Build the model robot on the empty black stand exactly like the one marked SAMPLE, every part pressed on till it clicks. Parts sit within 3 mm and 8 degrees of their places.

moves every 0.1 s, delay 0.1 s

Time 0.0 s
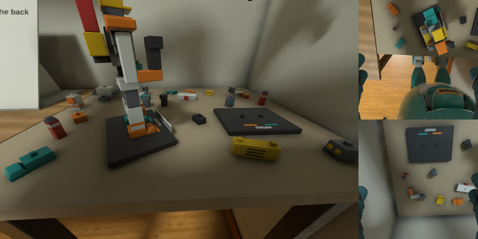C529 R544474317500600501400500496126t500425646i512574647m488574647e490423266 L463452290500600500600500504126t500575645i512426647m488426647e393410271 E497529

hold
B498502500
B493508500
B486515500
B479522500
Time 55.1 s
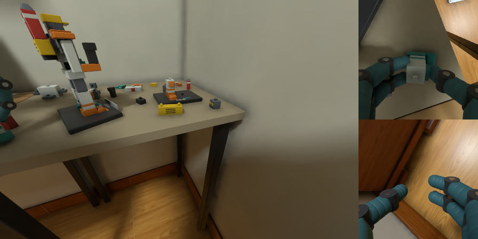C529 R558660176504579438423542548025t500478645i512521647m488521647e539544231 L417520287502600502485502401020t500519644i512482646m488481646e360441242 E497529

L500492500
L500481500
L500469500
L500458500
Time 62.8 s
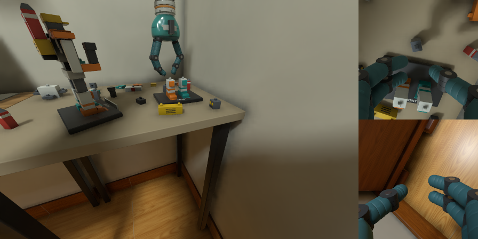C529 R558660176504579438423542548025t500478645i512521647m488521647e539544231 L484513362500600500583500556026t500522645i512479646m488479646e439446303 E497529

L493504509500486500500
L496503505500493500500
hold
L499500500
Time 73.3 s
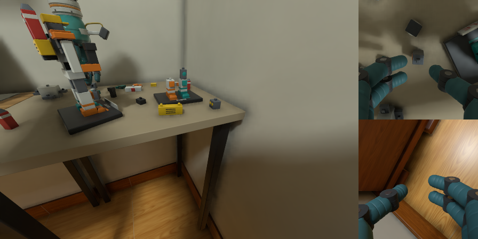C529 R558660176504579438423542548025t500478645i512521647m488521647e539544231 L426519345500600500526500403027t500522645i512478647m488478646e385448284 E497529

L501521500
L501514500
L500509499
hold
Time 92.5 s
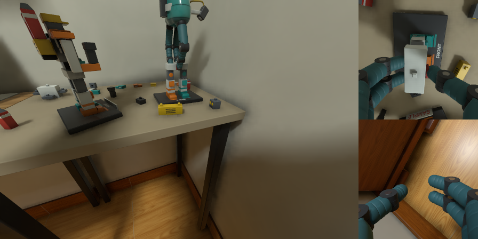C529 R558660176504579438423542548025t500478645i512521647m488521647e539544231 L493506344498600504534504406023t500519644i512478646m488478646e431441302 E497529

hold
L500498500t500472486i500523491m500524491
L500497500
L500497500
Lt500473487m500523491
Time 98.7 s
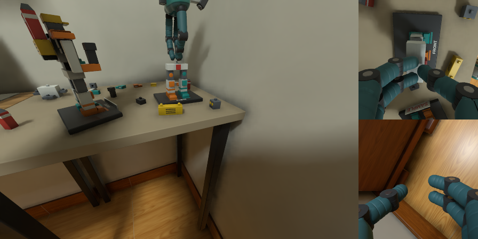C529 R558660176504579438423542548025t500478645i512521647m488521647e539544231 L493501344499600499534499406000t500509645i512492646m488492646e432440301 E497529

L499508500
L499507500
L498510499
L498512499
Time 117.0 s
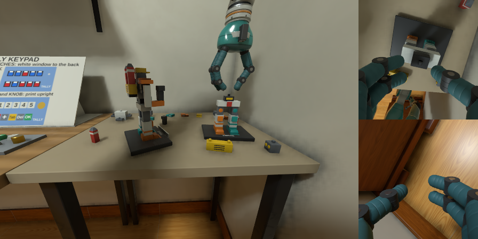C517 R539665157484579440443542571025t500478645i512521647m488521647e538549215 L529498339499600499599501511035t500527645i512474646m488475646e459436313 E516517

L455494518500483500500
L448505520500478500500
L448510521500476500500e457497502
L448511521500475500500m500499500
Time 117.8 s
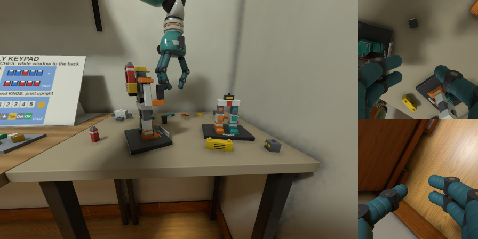C517 R539665157484579440443542570025t500478645i512521647m488521647e538549216 L484502356500600500570500572040t500529645i512472647m488472646e423435314 E516517

L448511521500476500500e471503494
L448511521500475500500
L448510520501475500500
L447511520500476501500
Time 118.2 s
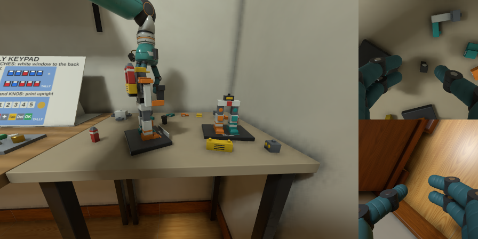C517 R539665157484579440443542571025t500478645i512521647m488521647e538549216 L461507365500600500538500592040t500529645i512472647m488472646e410437312 E516517

L447511520500476500500
L450511519500477500500
L452511519500478500500
L461513516501484500500e493506499
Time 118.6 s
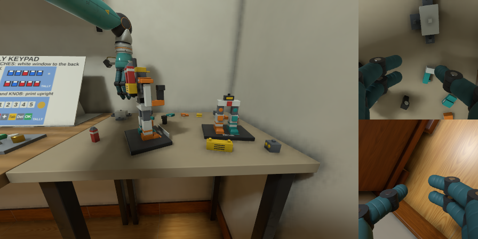C517 R539665157484579440443542571025t500478645i512521647m488521647e538549216 L439512374501600499504501600040t500529645i512472647m488472646e403442310 E516517

L470516512501491501500
L483517507
L493516503500499500500
L498509501
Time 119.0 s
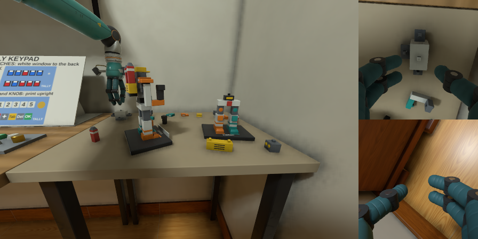C517 R539665157484579440443542570025t500478645i512521647m488521647e538549216 L430519377500600500495500600040t500529645i512472647m488472646e402444310 E516517

hold
hold
hold
L501507500
L501515500
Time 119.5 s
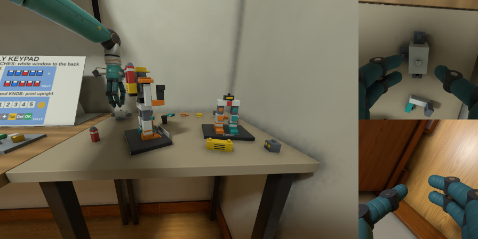C517 R539665157484579440443542571025t500478645i512521647m488521647e538549216 L430520377500600500495500600040t500529645i512472647m488472646e402445310 E516517

L501519500
L500519500
L500515500
L500509500
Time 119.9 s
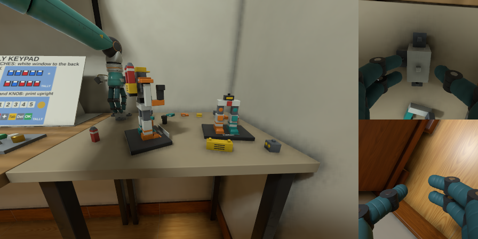C517 R539665157484579440443542571025t500478645i512521647m488521647e538549216 L430528377500600500495500600040t500529645i512472647m488472646e402448311 E516517

L500504500
hold
hold
Lt500496500i500504500m500504500
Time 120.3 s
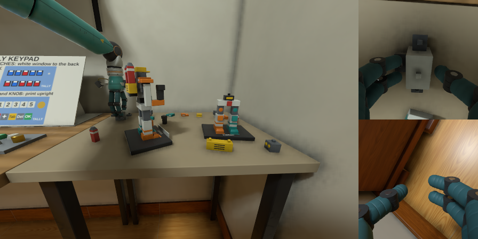C517 R539665157484579440443542571025t500478645i512521647m488521647e538549216 L430530377500600500495500600040t500529645i512472647m488472646e402449312 E516517

Lt500492500i500507500m500507500
Lt500493499i500505499m500505499
Lt500498500i500502500m500502500
Lt500496500i500505500m500504500
Lt500501501i500504501
Li500505500
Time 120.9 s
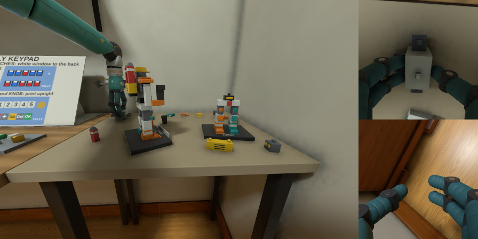C517 R539665157484579440443542571025t500478645i512521647m488521647e538549216 L430530377500600500495500600029t500523645i512477646m488477646e402449311 E516517

Lt500493498i500505498m500504499
Lt500481493i500511496m500511497
Lt500472487i500518492m500517493
Lm500518493
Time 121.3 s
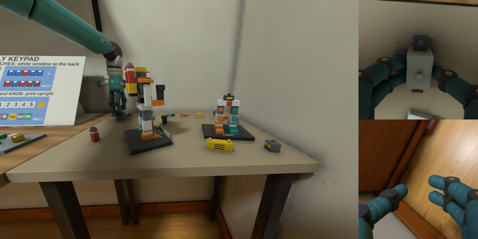C517 R539665157484579440443542571025t500478645i512521647m488521647e538549216 L430530377500600500495500600025t500521645i512479646m488479646e402449311 E516517

Li500520492m500520492
Lt500475489i500521492
Lm500521492
Li500522492
L500499500
L500492500
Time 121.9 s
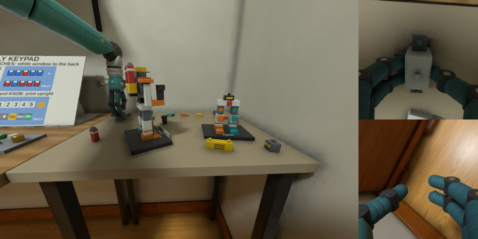C517 R539665157484579440443542571025t500478645i512521647m488521647e538549216 L430530377500600500495500600024t500520644i512479646m488479646e402449311 E516517

L502482499500502500500
L511473496500509500500
L522467492500518500500
L535470487500532501500
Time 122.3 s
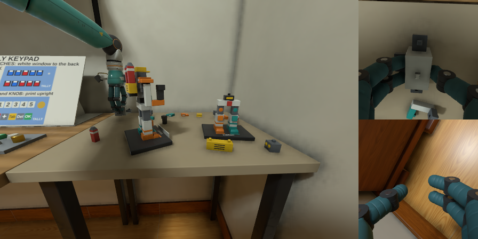C517 R539665157484579440443542571025t500478645i512521647m488521647e538549216 L434521376500600500505500600024t500520644i512479646m488479646e402444310 E516517

L544477483500544501500e510486500
L549483481500548500500e514488503
L549486481500549500500e515492504
L549487481500549501500e519494506
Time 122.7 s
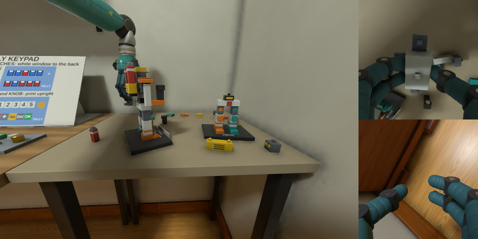C517 R539665157484579440443542571025t500478645i512521647m488521647e538549216 L453511369500600501565500576023t500520644i512479646m488479646e407439311 E516517

L549486481500548501500e522495507
L550486481500549500500e523495506
L549487481500549500500e526496507
L549487481500549501500e529495506
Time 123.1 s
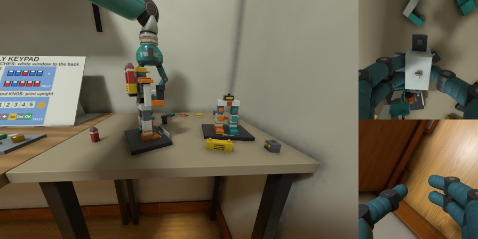C517 R539665157484579440443542570025t500478645i512521647m488521647e538549216 L475505360500600501599500511023t500520644i512479646m488479646e418437314 E516517

L550486481500549501500
L550486481500549500500
L549487481500549501500
L548487481500549501500
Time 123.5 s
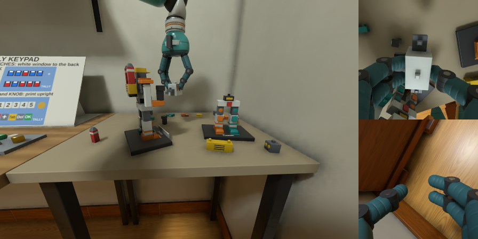C517 R539665157484579440443542570025t500478645i512521647m488521647e538549215 L497499352499600502580501440023t500520644i512479646m488479646e433437316 E516517

L549487481500549501500
L548487481500547501500e541498497
L547488481500544501500e543496494
L542493483500534501500e539499493
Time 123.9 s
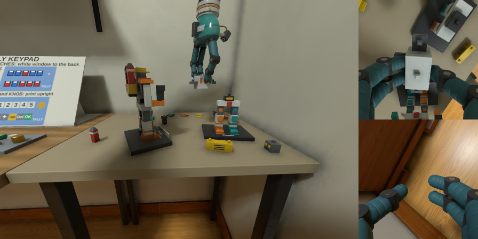C517 R539665157484579440443542571025t500478645i512521647m488521647e538549216 L518493343499600502519502402023t500520644i512479646m488479646e451436315 E516517

L535499486500522501500e533504494
L522507492500511500500
L510513497
L503510499
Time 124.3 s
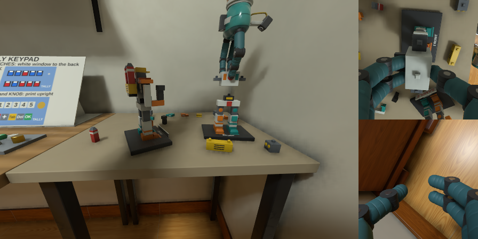C517 R539665157484579440443542571025t500478645i512521647m488521647e538549215 L531494338498600502491502400023t500520644i512479646m488479646e461438314 E516517

hold
hold
hold
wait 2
L499500500
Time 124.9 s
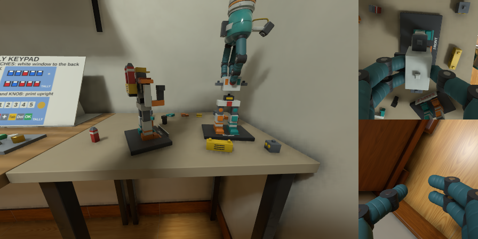C517 R539665157484579440443542571025t500478645i512521647m488521647e538549215 L531496338499600502491502400023t500520644i512479646m488479646e461439314 E516517

hold
hold
hold
L500502501500501500500
L500504501
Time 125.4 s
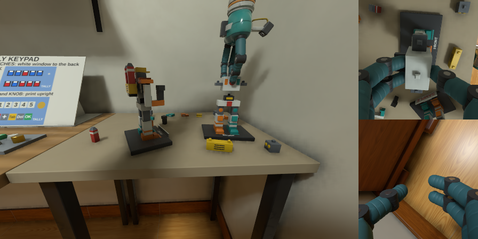C517 R539665157484579440443542571025t500478645i512521647m488521647e538549215 L531496338499600502491502400023t500520644i512479646m488479646e461439314 E516517

L500506500
L500507500
L500506500
L500505500
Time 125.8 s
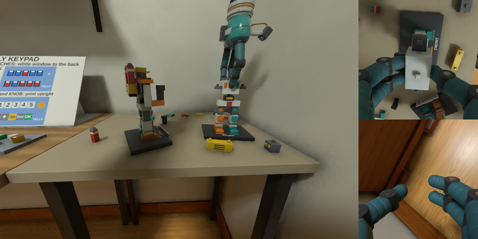C517 R539665157484579440443542571025t500478645i512521647m488521647e538549215 L531499338499600502490502401023t500520644i512479646m488479646e460440315 E516517

hold
hold
L500507500
L500511500
L499512500
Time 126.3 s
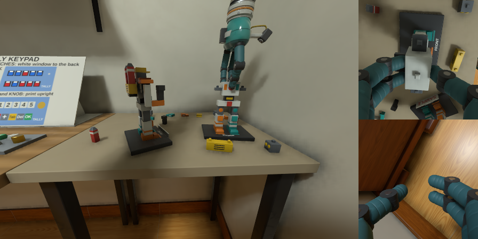C517 R539665157484579440443542571025t500478645i512521647m488521647e538549216 L531500338499600503490503401023t500520644i512479646m488479646e460441315 E516517

L499512501
L499506501
L499500500
L500500500
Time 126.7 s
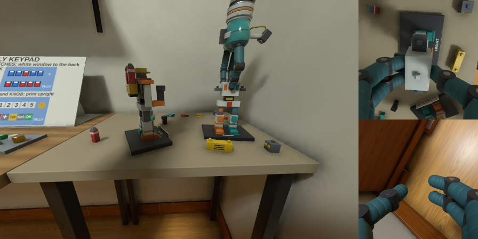C517 R539665157484579440443542571025t500478645i512521647m488521647e538549216 L531500339499600503490503401023t500520644i512479646m488479646e460441315 E516517

L500500500t500474488i500521492
hold
hold
L500498500
L500497500
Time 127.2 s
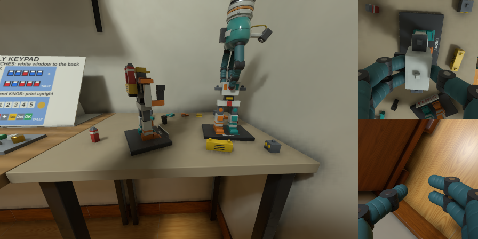C517 R539665157484579440443542571025t500478645i512521647m488521647e538549215 L531499338499600502490502401023t500520644i512479646m488479646e460440315 E516517

L500497500
hold
hold
hold
L500497500
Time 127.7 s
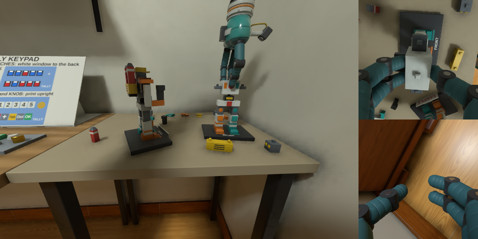C517 R539665157484579440443542571025t500478645i512521647m488521647e538549215 L531498338499600502490502401023t500520644i512479646m488479646e460440315 E516517

L500494500
L500495500
hold
hold
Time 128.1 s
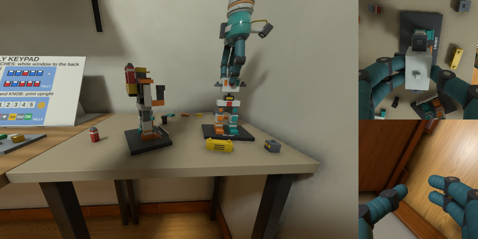C517 R539665157484579440443542571025t500478645i512521647m488521647e538549215 L531497338499600502490502401023t500520644i512479646m488479646e460439314 E516517

hold
L500501500500501500500
L500504500
L500506500
L500507500
L500505499
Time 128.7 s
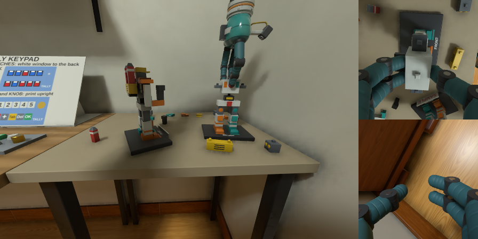C517 R539665157484579440443542571025t500478645i512521647m488521647e538549215 L531498338499600502489502401023t500520644i512479646m488479646e460440315 E516517

L500503499
L500501500
hold
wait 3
L500507500
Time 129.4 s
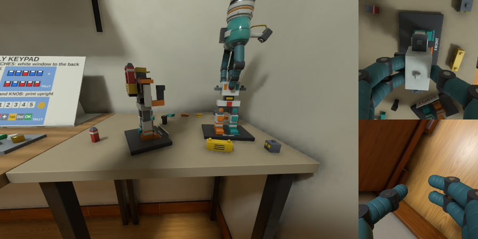C517 R539665157484579440443542571025t500478645i512521647m488521647e538549215 L531499338499600502489502401023t500520644i512479646m488479646e460441315 E516517

L500513500
L499515500
L499514501
L499506501
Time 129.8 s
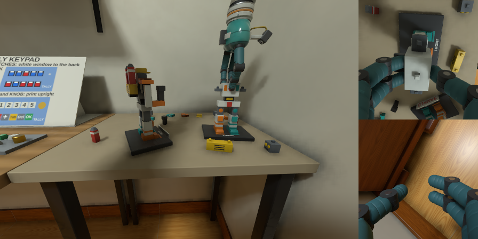C517 R539665157484579440443542571025t500478645i512521647m488521647e538549216 L531500338500600503489503401023t500520644i512479646m488479646e460441315 E516517

L499499501
L500498501
L500499500
hold
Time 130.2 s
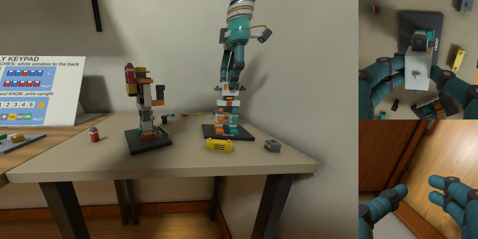C517 R539665157484579440443542571025t500478645i512521647m488521647e538549216 L531500338499600502489502401023t500520644i512479646m488479646e460441315 E516517

hold
L500497500
L500496500
L500496500
hold
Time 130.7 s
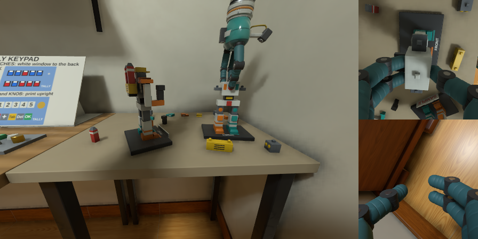C517 R539665157484579440443542571025t500478645i512521647m488521647e538549215 L531499338499600502489502401023t500520644i512479646m488479646e460441315 E516517

hold
hold
hold
L500500500t500483494i500514496m500513496
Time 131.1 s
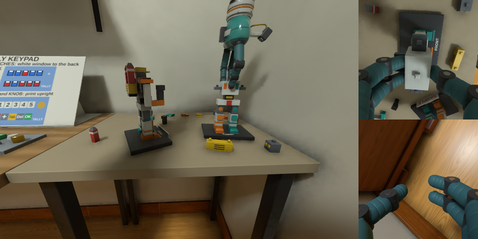C517 R539665157484579440443542571025t500478645i512521647m488521647e538549215 L531499338499600502489502401023t500520644i512479646m488479646e460441315 E516517

L500502500t500497499i500502499m500502499
Lt500501500i500499500m500499500
L500498500t500502500i500498500m500498500
L500492500t500503500i500497500m500497500
